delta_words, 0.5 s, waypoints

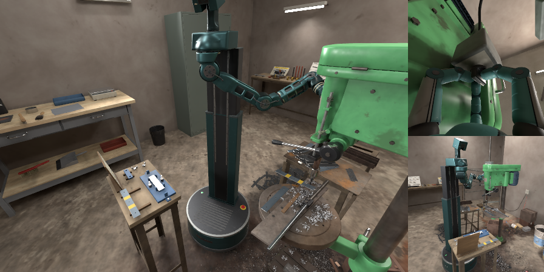R 628 213 755, 39 -29 -87, 27 -87 41, 12, tips 0 -12 134, 16 10 136, -10 6 134. Base. Camera 1503, -2 47 88, 100 4 0

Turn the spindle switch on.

R right 1 down 4 away 1 tipaway 20 tipright 26 close 12t500512489i474485477m519489480 B500500500
